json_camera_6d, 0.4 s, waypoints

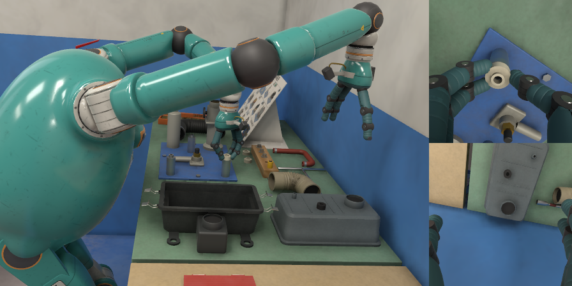R 308 -45 1046, -7 95 32, -34 -32 88, 126, tips 0 -75 146, 12 74 147, -12 74 147. L 37 38 1432, -5 94 33, -82 15 -56, 17, tips 0 17 145, 12 -17 146, -12 -18 145. Base. Camera 572, 7 -94 -32
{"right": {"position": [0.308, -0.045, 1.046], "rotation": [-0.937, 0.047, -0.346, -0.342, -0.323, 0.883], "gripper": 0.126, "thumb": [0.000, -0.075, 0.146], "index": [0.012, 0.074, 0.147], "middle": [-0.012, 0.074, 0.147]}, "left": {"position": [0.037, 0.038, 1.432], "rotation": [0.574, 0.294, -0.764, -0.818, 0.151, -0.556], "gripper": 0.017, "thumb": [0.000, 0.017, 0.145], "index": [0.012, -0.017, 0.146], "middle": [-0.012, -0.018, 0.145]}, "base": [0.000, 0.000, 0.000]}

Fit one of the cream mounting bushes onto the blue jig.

{"right": {"position": [0.308, -0.045, 1.046], "rotation": [-0.937, 0.047, -0.345, -0.342, -0.323, 0.883], "gripper": 0.126, "thumb": [0.000, -0.075, 0.146], "index": [0.012, 0.074, 0.147], "middle": [-0.012, 0.074, 0.147]}, "left": {"position": [0.036, 0.038, 1.433], "rotation": [0.574, 0.294, -0.764, -0.817, 0.150, -0.556], "gripper": 0.025, "thumb": [0.000, 0.022, 0.145], "index": [0.012, -0.021, 0.146], "middle": [-0.012, -0.023, 0.146]}, "base": [0.000, 0.000, 0.000]}
